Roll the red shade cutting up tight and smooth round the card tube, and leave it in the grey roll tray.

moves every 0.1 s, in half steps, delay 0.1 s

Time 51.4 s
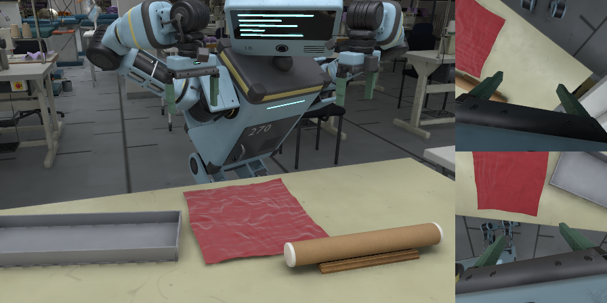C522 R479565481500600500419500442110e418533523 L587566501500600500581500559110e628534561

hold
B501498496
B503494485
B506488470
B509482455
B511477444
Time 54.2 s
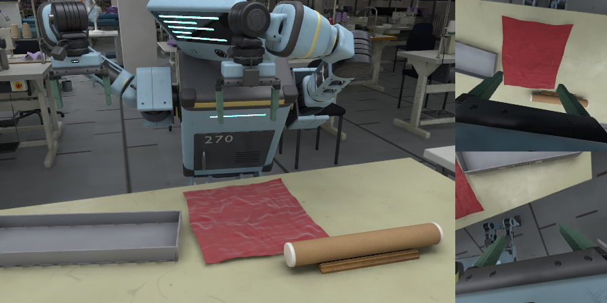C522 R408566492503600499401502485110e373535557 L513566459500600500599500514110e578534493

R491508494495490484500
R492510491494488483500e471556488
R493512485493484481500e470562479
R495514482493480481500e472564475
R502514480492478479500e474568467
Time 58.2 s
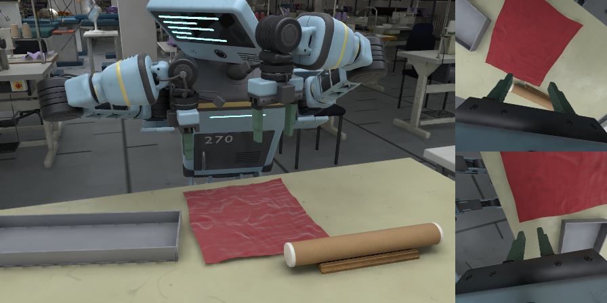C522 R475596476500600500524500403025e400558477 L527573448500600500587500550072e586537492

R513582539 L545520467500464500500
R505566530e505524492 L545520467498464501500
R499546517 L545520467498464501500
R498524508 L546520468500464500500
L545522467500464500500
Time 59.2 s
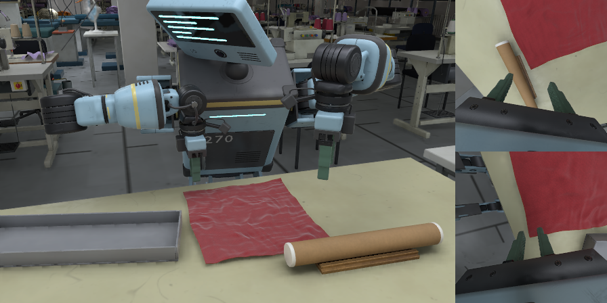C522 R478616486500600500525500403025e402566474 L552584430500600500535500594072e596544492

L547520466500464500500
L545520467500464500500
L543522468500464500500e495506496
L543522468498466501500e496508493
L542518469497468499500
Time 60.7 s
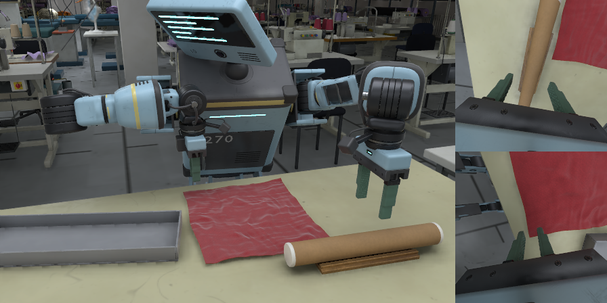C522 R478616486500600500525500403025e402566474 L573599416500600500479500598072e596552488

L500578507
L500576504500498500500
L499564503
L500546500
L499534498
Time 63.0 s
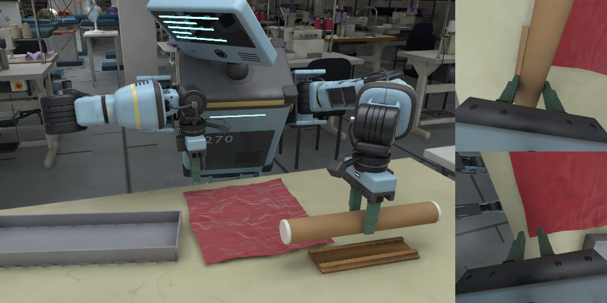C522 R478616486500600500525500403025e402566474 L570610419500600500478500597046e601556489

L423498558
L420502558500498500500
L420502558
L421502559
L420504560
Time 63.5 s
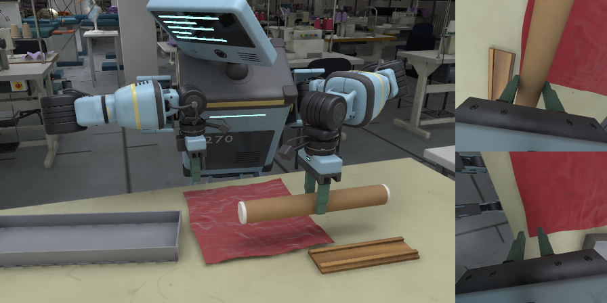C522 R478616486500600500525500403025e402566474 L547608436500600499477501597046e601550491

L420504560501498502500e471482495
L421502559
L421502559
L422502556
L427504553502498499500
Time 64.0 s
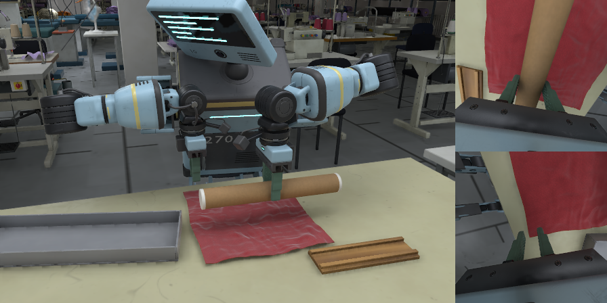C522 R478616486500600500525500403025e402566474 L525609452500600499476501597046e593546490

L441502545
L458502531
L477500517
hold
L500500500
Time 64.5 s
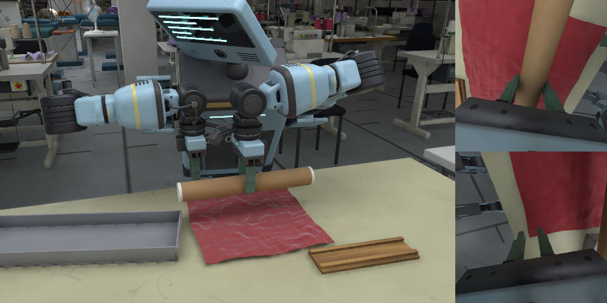C522 R478616486500600500525500403025e402566474 L513610461501600500475500597046e584544488

hold
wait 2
L504512502
L507528503
L511544502e510512496
L512552504
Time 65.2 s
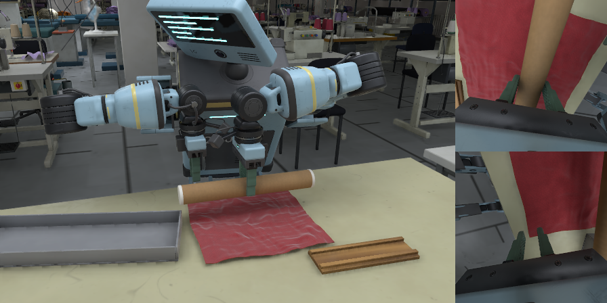C522 R478616486500600500525500403025e402566474 L514612461500600500475500597046e585546487

L509544504
L504534502
L503524501
L500518500
L500510500
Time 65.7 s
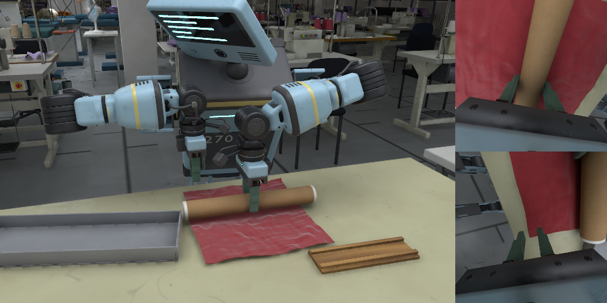C522 R478616486500600500525500403025e402566474 L516624462500600500475500597046e586550486

hold
L501506497
hold
hold
L501506497498500501516
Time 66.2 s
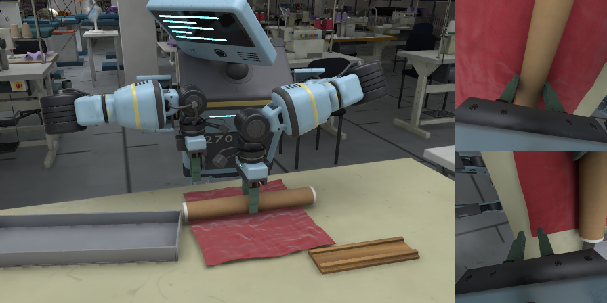C522 R478616486500600500525500403025e402566474 L516624462500600500475500597046e586550486

hold
hold
hold
L501496502
L500484500
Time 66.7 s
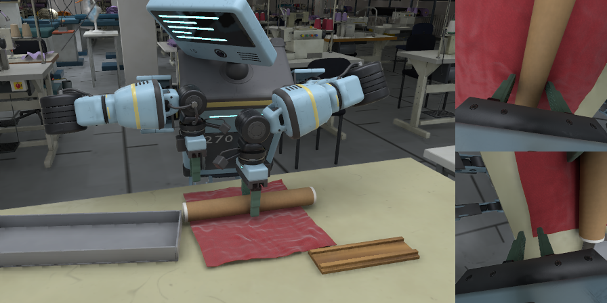C522 R478616486500600500525500403025e402566474 L516625462500600500475500597062e586551486

L500468500
L500458500
L502452506
L511450529
L523458552e530464526
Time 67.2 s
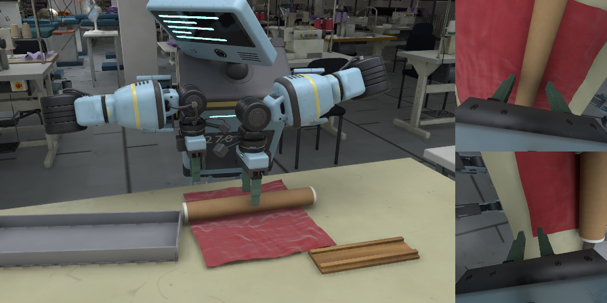C522 R478616486500600500525500403025e402566474 L516616463500600500475500597062e587547488

L533476574e546484523
L537492585502500499500e554504518
L541500590e554508518
L539500591e550514516
L538500590e546512516
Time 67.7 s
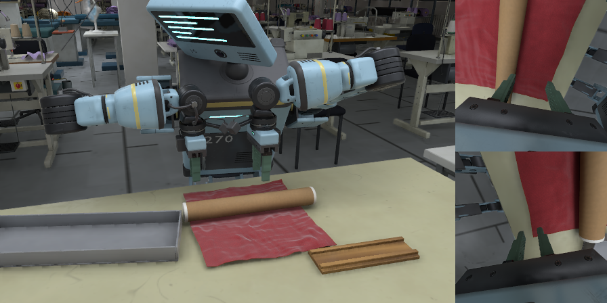C522 R478616486500600500525500403025e402566474 L525610483500600499475500597062e600543494

L534506580e535502518
L524520553
L512528526
L503520508
hold
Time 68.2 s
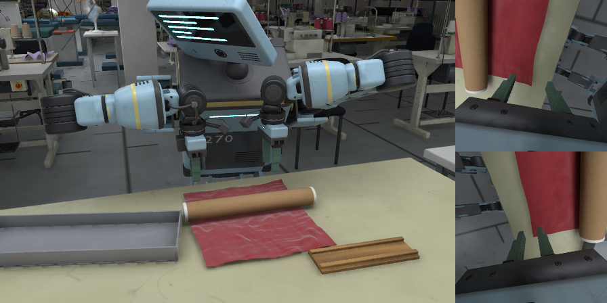C522 R478616486500600500525500403025e402566474 L532614500500600500475500597062e608546497

hold
L499500498500500500510
L495494484
L487488465
L476480444
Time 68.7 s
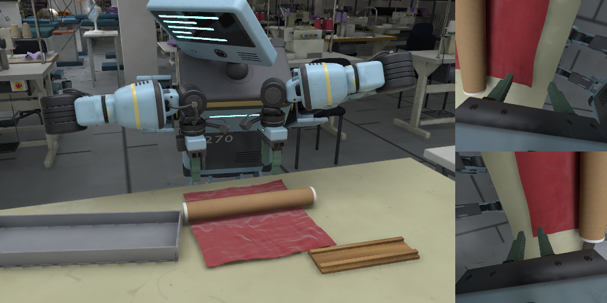C522 R478616486500600500525500403025e402566474 L532614500500600500475500597071e607546496

L470478427
L465484418e462500481
L463492415e454506477
L460498414e452508476
L461506416
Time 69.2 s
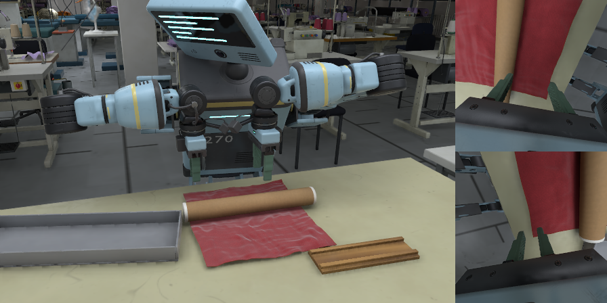C522 R478616486500600500525500403025e402566474 L525610481500600500475500597072e598547491

L466522427
L474540443
L485550469
L495550492
L500540500
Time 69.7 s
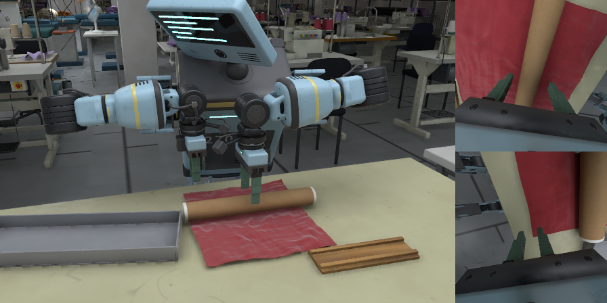C522 R478616486500600500525500403025e402566474 L516617462500600500475500597072e588553485

L501530502
L500516500
L500506500
hold
hold
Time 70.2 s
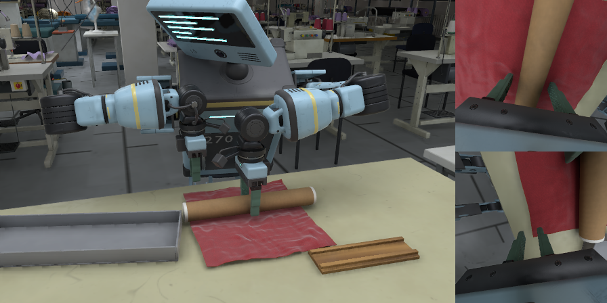C522 R478616486500600500525500403025e402566474 L516624462500600500475500597072e588557484

L500500500500498500467
hold
hold
hold
hold
hold
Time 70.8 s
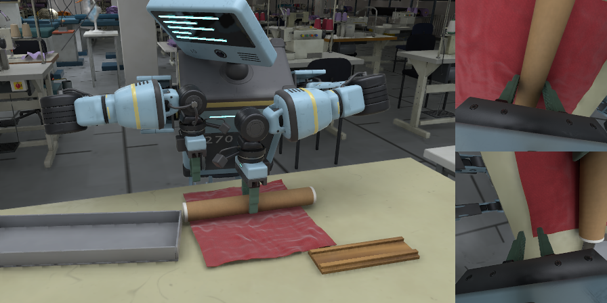C522 R478616486500600500525500403025e402566474 L516624462500600500474500597047e588557484

L500498500
L501494497500500500504
L502490496
L503490493
L504496491
L504502491
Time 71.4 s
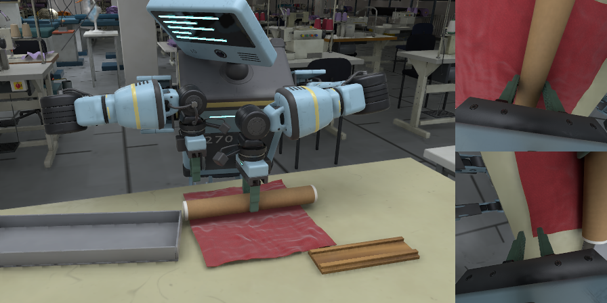C522 R478616486500600500525500403025e402566474 L516622461500600500474500597047e588556484

L503506493
L502506496
L501506497
hold
hold
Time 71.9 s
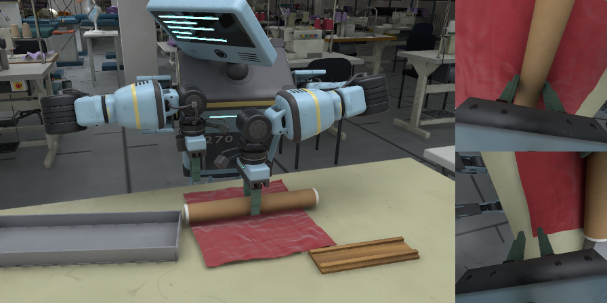C522 R478616486500600500525500403025e402566474 L517624459500600500474500597047e588557484

hold
L498500501500500500515
hold
hold
hold
L500492500
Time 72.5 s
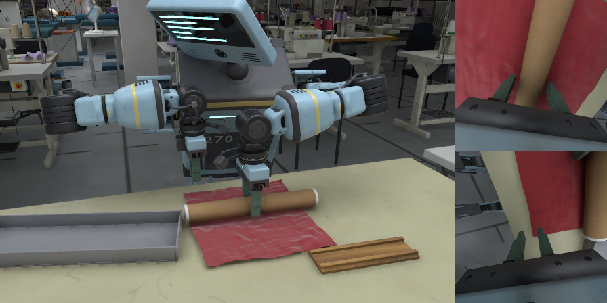C522 R478616486500600500525500403025e402566474 L516624460500600500474500597062e588558484

L500478500
L501464502
L501454502e501472509
L506452513e510470512
L516454537e522470517
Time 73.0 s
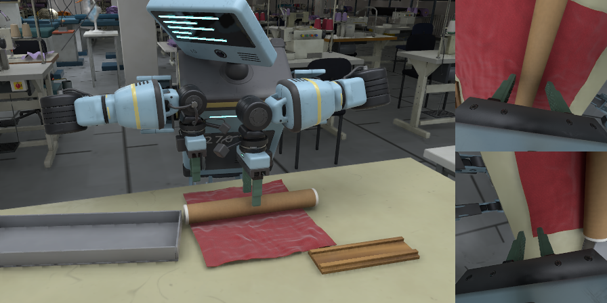C522 R478616486500600500525500403025e402566474 L517615460500600500474500597062e588554485

L528466563e540474522
L534484580e549478526
L538498590e550482527
L539502591
L539504591
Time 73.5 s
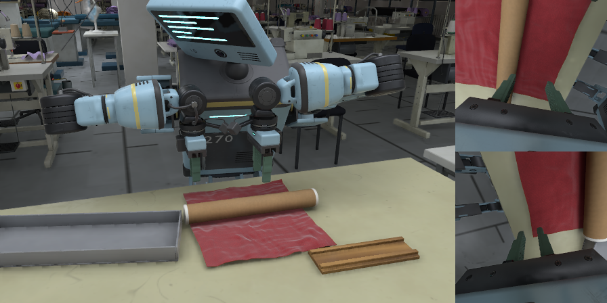C522 R478616486500600500525500403025e402566474 L524610477500600499474501597062e599547491

L538504590
L531512571
L517526541
L506528517
hold
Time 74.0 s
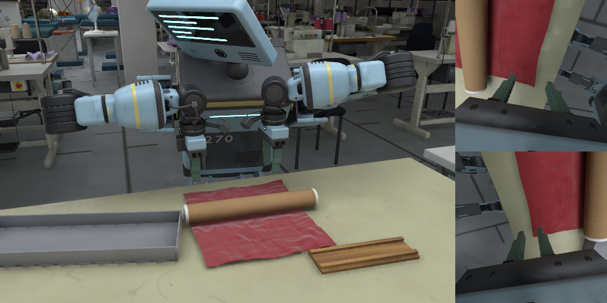C522 R478616486500600500525500403025e402566474 L532613497500600499474501597062e608546497

hold
L500500500
hold
R500504496 L500506500500500500463
R501510490 L499516503e496500498
R501522487500498500500 L499528506
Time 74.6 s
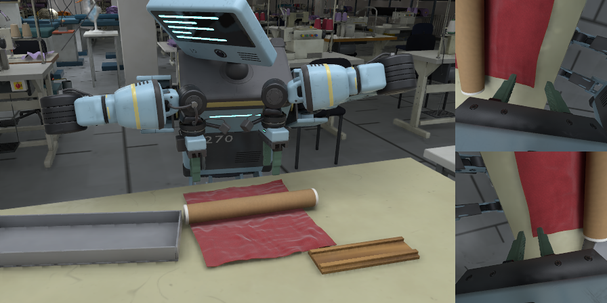C522 R478616485500600500525500403025e402566474 L533615498500600500474500597052e608547496

R501538490 L498540504
R501544494 L499544503
R501538497 L500538500
R500530500 L500530500
R501524502 L500524500
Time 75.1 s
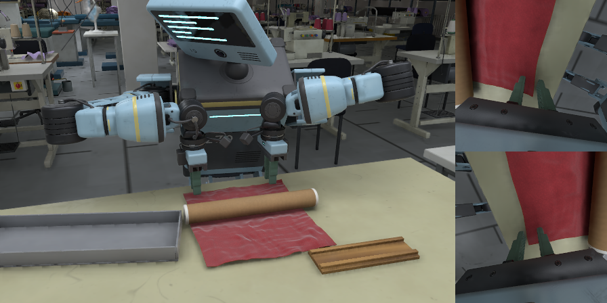C522 R479625483500600500526500403025e402572473 L532625499500600500474500597025e607552493

R500516500 L500516500
hold
hold
R500508500502500499490 L500506500500500500475
R500508500502500499490
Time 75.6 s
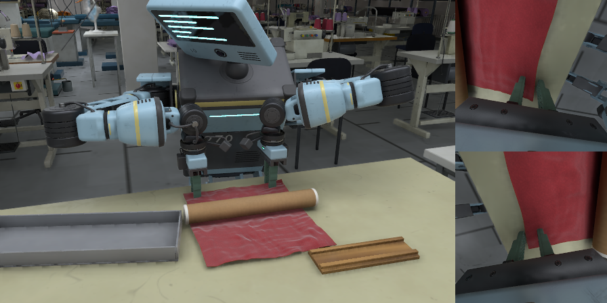C522 R479628483500600499526499403025e402573473 L532628499500600499474501597025e606554492

R499508503503500501490
R499508503503500501492 L501506502503502501500
R499508503503500501494
hold
hold
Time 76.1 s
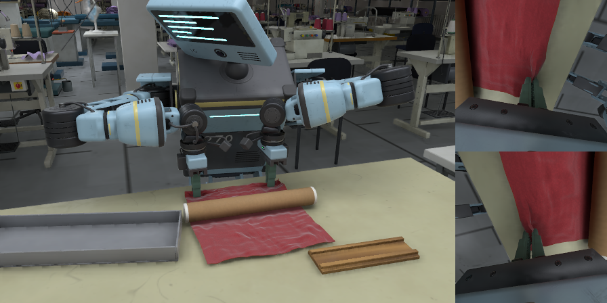C522 R479628483500600499526499403005e402573473 L532628499500600499475501597003e606554492

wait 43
L500504500
R498500501 L500498500
R499490498 L501492497
R502480492500500500495 L502480492
R502474489 L504474488e506484510
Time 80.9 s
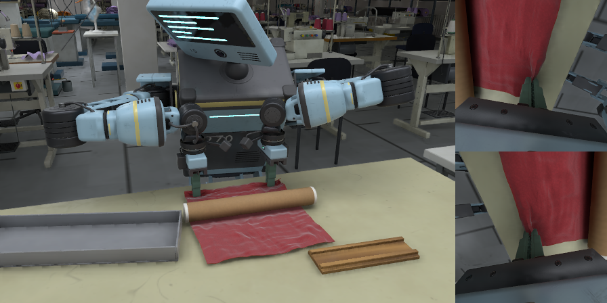C522 R479627483500600500526500403004e402573473 L532627499500600500475500597003e607553493

R503482493 L503484493e503484508
L501494497
hold
hold
hold
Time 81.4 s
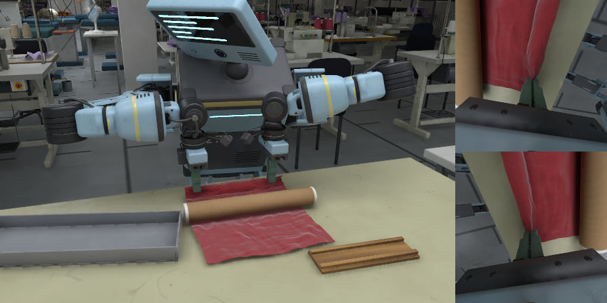C522 R479623481500600500526500403002e402571473 L533623497500600500475500597003e607551494

hold
R501480490507500503500 L502480492506500501500
R504460481512500504500 L505456482514500503500
R510444470519500504500e516472495 L510442470520500506500
R510438460525500506500 L512436459525500506500
R513442449529500508500 L513440449528500506500
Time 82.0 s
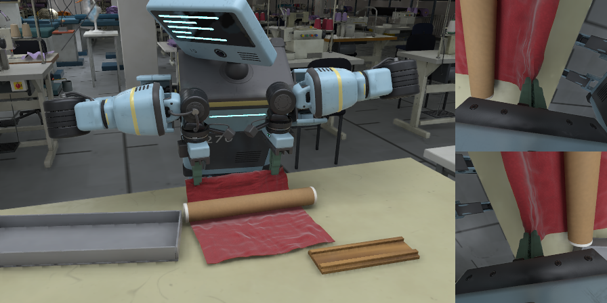C522 R480613476497599511525511404002e404567472 L534613492497599511475489596003e611550496

R516452443529498508500 L514450439530500507500
R519464436529498508500e554488480 L518464432531500509500e495512492
R520478431529500508500e562476482 L519478429529500508500e480522480
R521494428530500510500e570474484 L519494426529500508500e473532472
R519510426529500508500e577482484 L519510426529500508500
